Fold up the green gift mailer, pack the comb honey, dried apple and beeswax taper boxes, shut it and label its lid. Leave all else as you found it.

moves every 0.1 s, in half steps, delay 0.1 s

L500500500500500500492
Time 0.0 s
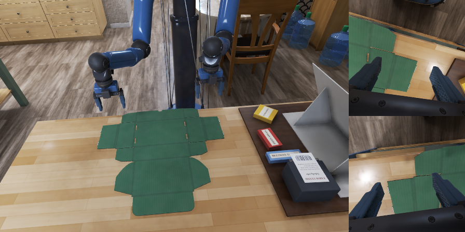C542 R420655437500600500599500515094e450617508 L531647444500600500599500515094e556614515

L518516512496500500500
L543542530488500498484
L559560543483498496500
L564562545481498497476
L564562545481500497500
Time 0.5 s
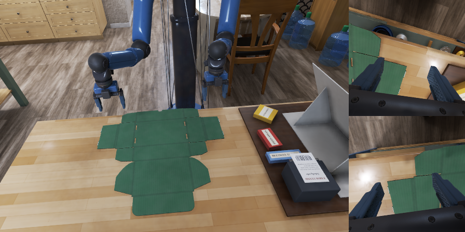C542 R420655436500600500599500515094e450617508 L539655449501600492599500515085e561619527

L561562544481500497500
L545546531486498497500
L519520514
hold
L499500498
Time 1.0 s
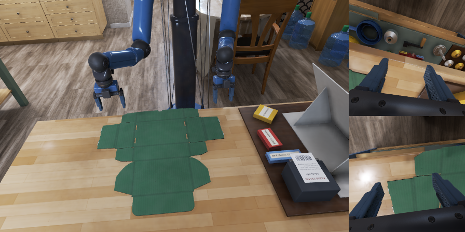C542 R420655437500600500599500515094e450617508 L552668458503598479599500516070e568623547

hold
R501494502 L500494500
R501480502e500482500 L501480502e500482500
R500464500e500464500 L501466502e500464500
R500454500e499456498 L500454500e499456498
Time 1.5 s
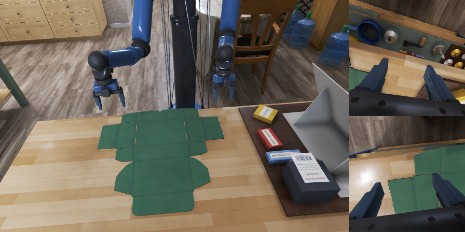C542 R420652437500600500599500515094e450616508 L552665458504598479599500516070e568622547

R501448502e499458498 L498448501e499458498
R500452500e499458498 L498452501e499460498
R500460500e500460500 L500460500e500460500
R500462500e500460500 L502462499e500460500
R500464500e501460502 L500466500e500460500
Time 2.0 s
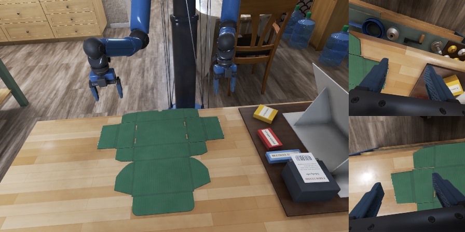C542 R420639437500600500599500515094e450604507 L552652458504598479599500516070e568610547

R500478500e502466504 L500478500e501464502
hold
hold
R500498500
hold
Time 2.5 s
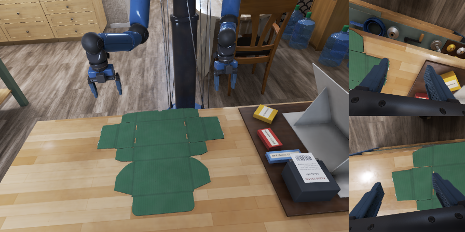C542 R420635437500600500599500515094e450597508 L552649458504598479599500516070e568603547

hold
R535504527500484500500
R571512551500468500495
R584514563500462500500 L501498502
R584512563500462500493
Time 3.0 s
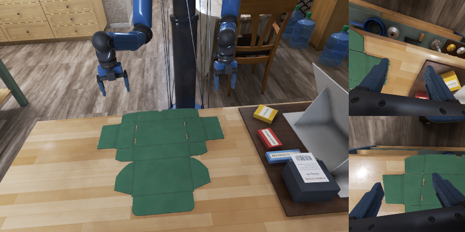C542 R428637442500600500596500526094e454600514 L552649458504598479599500516070e568603547

R583512561500462500500
R581514560500464500500
R581516560501464497500
R581514560501462497495
R581512560500462500500
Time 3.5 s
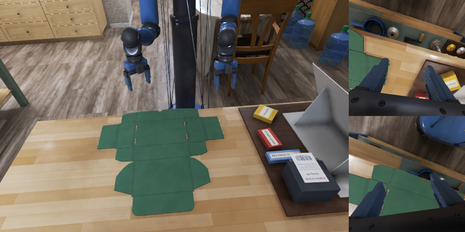C542 R451640459500600500581500559087e463604535 L552648458504598479599500516070e568603547

R581514560500464500500
R583514559501464497500
R583514559501462497495
R581514560500462500500
R581514560500464500500
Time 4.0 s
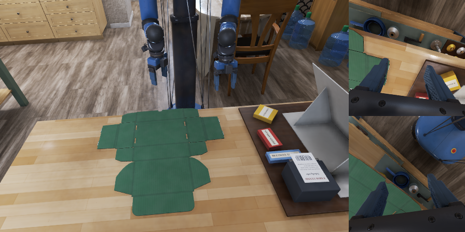C542 R476644477500600500552501586077e461603552 L552648458504598479599500516070e568603547

R583514559501464497500
R583516559501462497495
R584516558501462497500
R584514558502464499500
R583514559502464499500
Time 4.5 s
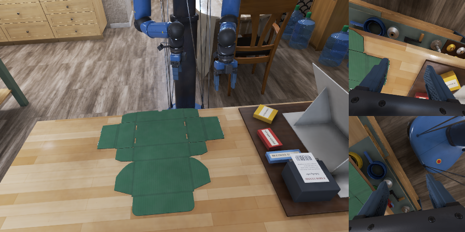C542 R497648492500600500522501598072e450601556 L552648458504598479599500516070e568603547

R578512554501466497500
R550508533501478497500
R518502512499494498497
R503500501500500500497
R499500498502500499497
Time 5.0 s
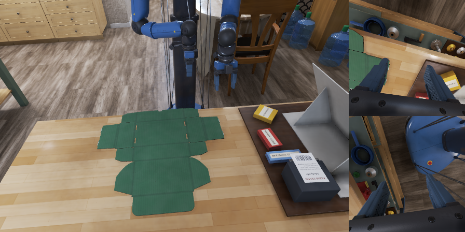C542 R512651503500600499498501600072e448602550 L552648458504598479599500516070e568603547

R499500498502500499497
hold
R502500499500500500497
R503500501500500500497
hold
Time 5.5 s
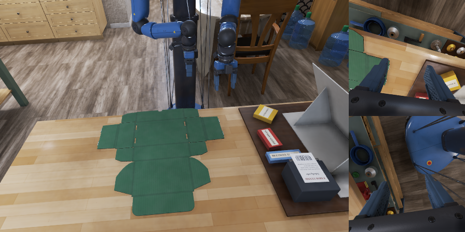C542 R512651502500600500498500600069e448602550 L552648458504598479599500516070e568603547

hold
hold
B501498499
B505491498
B511480496
B516469494
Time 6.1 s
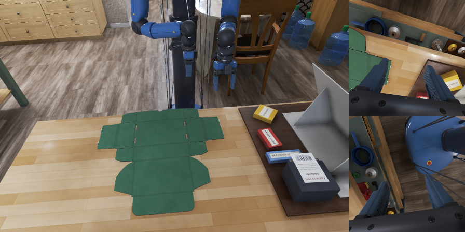C542 R510650501500600500498500600069e447602549 L550648457503598479599500516070e567603546

R491502493 B520461492
B524454491
B527448489
B528445488
B529444488
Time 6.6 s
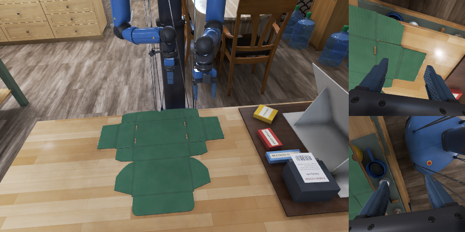C542 R484651485500600500502500600069e425602536 L523648439503598479599500512070e546603529

B529444489
B528446489
B525450489
B523456490
B519464492
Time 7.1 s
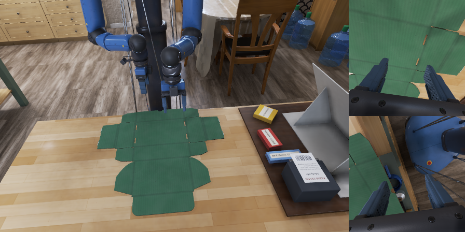C542 R453651467500600500506500600069e396602521 L490649419502598479600500508070e516603509

B515472494
B509482497
B504492499
hold
hold
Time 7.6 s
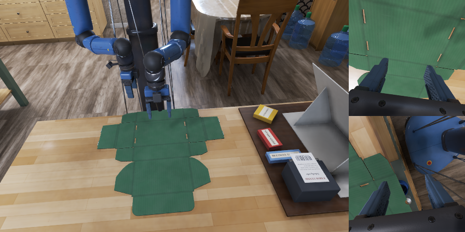C542 R441651461500600500508500600069e383602514 L477649412502598479600499506070e502603500

R513516501500500500484 L508538499504500500493 B500500500
R520536496500500500466 L508576493509500501485
R520544492 L506590489512500502500
R522542491500500500460 L506584489510500503487
R524542495500500500460 L507568495505500502500
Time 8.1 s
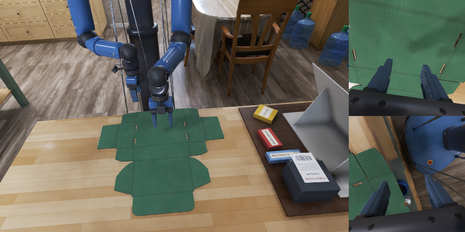C542 R446658460500600500508500600061e385602512 L479664411501599486600500506054e502603497

R525540498500500500460 L504546500
R525540498498500501460 L503536503500500500500
R523536497 L501530502
R512522497499500498500 L500520500
R503508497
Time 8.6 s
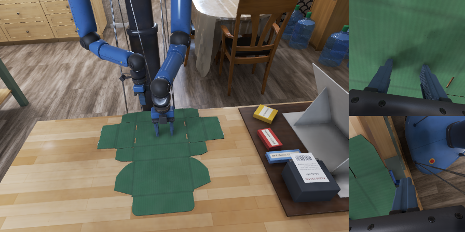C542 R452668459499600499508501600000e389603507 L480674411500599487600500506053e501602494

hold
hold
hold
hold
R500500496
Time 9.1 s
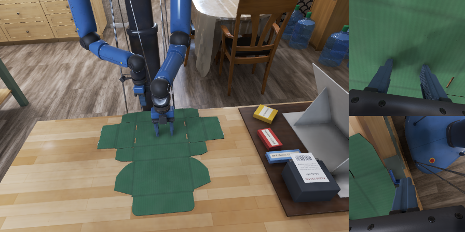C542 R452669459500600499508501600000e389603507 L480674411501599488600500506053e501603493

R501500493
hold
hold
hold
R497520486
R494538474502498499500
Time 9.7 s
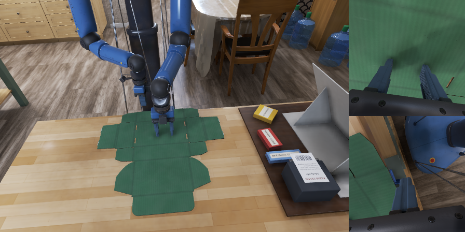C542 R452669459500600499508501600000e389603507 L480674411501599488600500506053e501603493

R496530469
R499510472501500497500
R501498482503500475500
R501494487501496454500
R501494487492478454500
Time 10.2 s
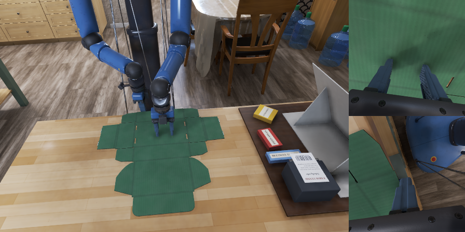C542 R451675454508600502507498600000e391603508 L480674410501599487600500506054e501603493

R500496485481462464500
R500494485474470478500
R503490486469486489500
R504486488473494492500
R505482487483498490500
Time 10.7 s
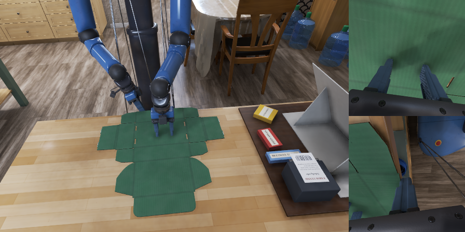C542 R451674452536593491486515598000e384601519 L480674410501599487600500507054e501603493

R505476485495500489500
R505470481509502490500
R507466475526506496500
R509458468534508499500
R515454453523508499500
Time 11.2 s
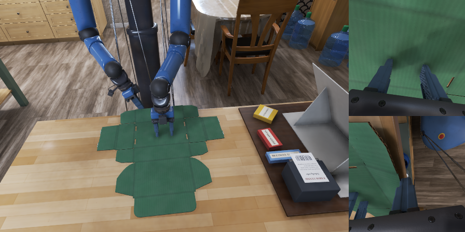C542 R451668450542591494488511599000e385601520 L480674410501599487600500507054e501603493

R521458440511506500500
R522472426502504499500
R518494417
R512518419
R507530428
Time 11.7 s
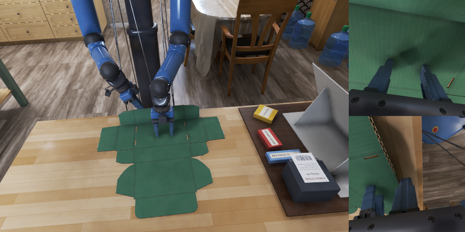C542 R454659436542591504493499600000e395603505 L480674410501599486600500506054e501603493

R504544440
R501548461
R494506502
R487468542
R477464570
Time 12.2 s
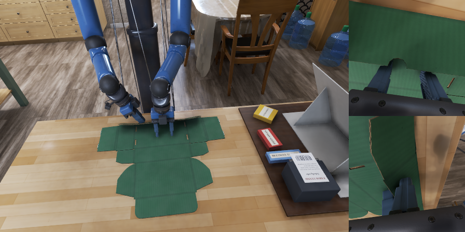C542 R455665425542591503493500600000e399603496 L480674410501599487600500506054e501603493

R463474580
R436478561500500511500
R410474533500502522510
R398472514502510525500
R396474506504520526534
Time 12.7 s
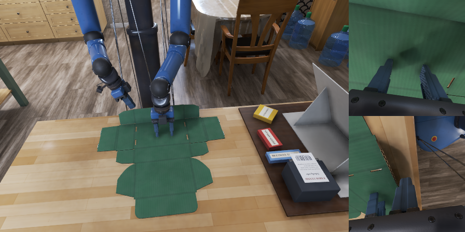C542 R443657440537593502493500600000e392603514 L480674410501599487600500506054e501603493

R400474493506534526500
R405474485509548522540
R410476481509556522540
R418478479508554520537
R451486486505534513500
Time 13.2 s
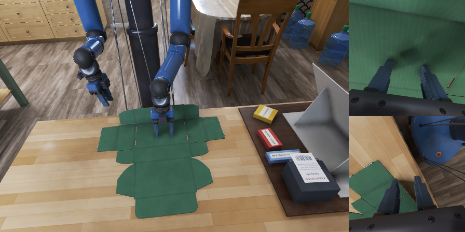C542 R413649440514599500529496595037e395602518 L480674410501599487600500506054e501603493

hold
R498500496
hold
L500514506503500501505
L499478509503496501500
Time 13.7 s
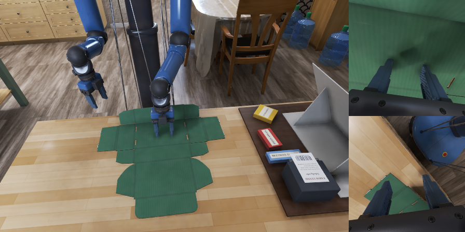C542 R407648438509600500543496590060e396602516 L480674410501599487600500506054e501603493

L497440514503486501506
L487424521502456504500
R499498503500502500500 L478438537504426505500
L475456545504412505500
L475468545505410507500
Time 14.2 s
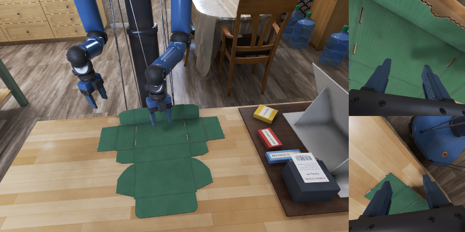C542 R407647438509600501544496590060e396602516 L477660416503599490589502546060e502603497

L474474543505410507500
L474476541505408507500
L474478543507408506500
L474480543507412506500
L479500539504430505500
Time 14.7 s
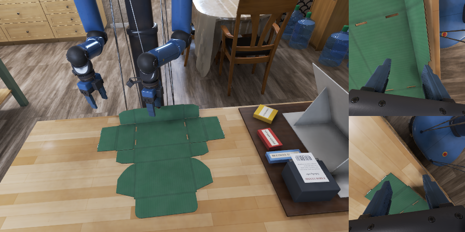C542 R407647438509600501544496590060e396602516 L470652429502600498522502597060e502603501

L485526532502450504500
L492546523502472504500
L496552512501492502460
L500534496500500500460
L502512480500500500460
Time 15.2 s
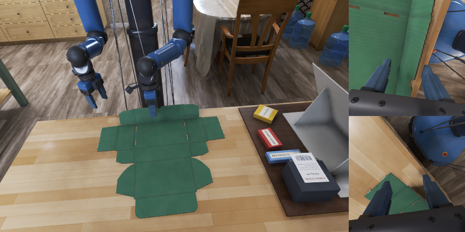C542 R407647438509600501544496590060e396602516 L467660435500600499491501600060e504604506

L501500482500500500460
R501500502502500499500 L501500491500506500460
R505502507505506496500 L506500482500530500471
R510504513506514493503 L511500468500556500500
R511506515507518491500 L513502464502568499500
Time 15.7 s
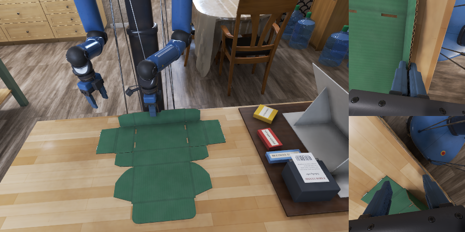C542 R408648439511599502547493588060e396602516 L468661429500600499506501600003e503603502

R512506514509518490504 L514504460500570500500
R512504514509518490500 L516504459500570500500
R511504515509518490500 L515504462502570499500
R511504515509518490500 L515504462502570499500
R512504514509518490503 L515504462500570500500
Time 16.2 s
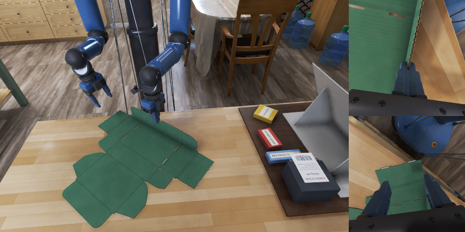C542 R411649443521597507560481577064e396602518 L471661418500600499566501575003e500603494

R512504514509518490500 L515504462500570500500
R511504515509518490500 L515504462502568499500
R511504515509518490500 L514504460501568497500
R512504513509518490503 L514504460500570500500
R512504513508518488500 L514504460500570500500
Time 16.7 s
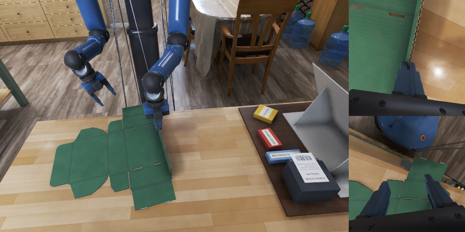C542 R414650447532594511570469564070e397602520 L475661407500600500598500518003e498601485

R512504514508518488500 L515504462499568498500
R512504514509518490500 L515504462499568498500
R512504513507518491500 L515504462500570500500
R512504513507518491500 L514504460500570500500
R512504514509518490504 L514504460499568498500
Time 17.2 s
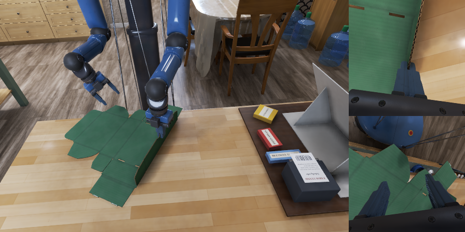C542 R417651451542590511576458550070e399601524 L478661397499600500591501460003e497598475

R510504513509518490500 L514504460499568498500
R510504513509516490505 L515504462499570498500
R512504513509516490500 L515504462500570500500
R512504513509518490500 L514504460500568500500
R512504513509518490500 L514504460498568501500
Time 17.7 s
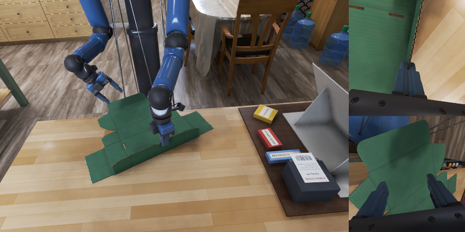C542 R421652455554584510578446531075e401600528 L482661385499600501542501409003e497593464

R512504513509518490503 L513504464498564501540
R513506512507518491500 L508504477498540501540
R513510512507518491500 L501498493498512501540
R513512512509518490500 L499466507498490501540
R513518512509516490500 L498432516498472501538
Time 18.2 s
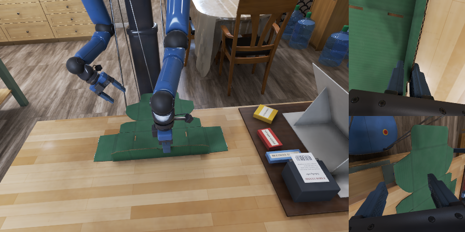C542 R424655459563577506577437513078e404598532 L484661379500600501507501400023e497588456

R515534511506512493500 L497446525500444500500
R515546509503508497500 L494476528500418500515
R509532505 L494496528502406499500
L496504528502404499518
L497506525500404500500
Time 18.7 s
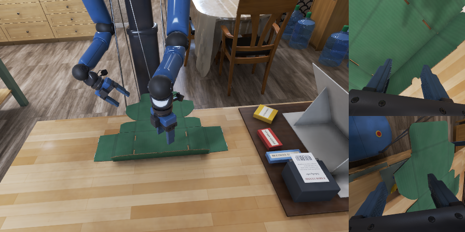C542 R427663461567574504574433504078e404597534 L483651386500600500567500426061e497593464

L497506525500404500503
L495504526500404500500
L495504526500412500500
R500500500 L498504516500446500500
hold
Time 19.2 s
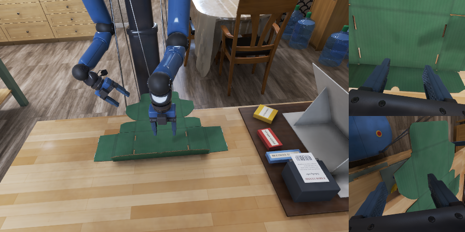C542 R427662461567574504574433504078e404597534 L482653393500600500600500502064e498596471

hold
L500498500500500500500
L500498500
hold
hold
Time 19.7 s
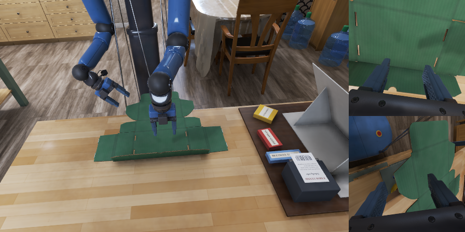C542 R427663460567574504574433504078e404597534 L482653393500600500600500505064e498596472

R501500502 L500500500
R499500503
hold
hold
hold
R512538497 L470528495501510502513
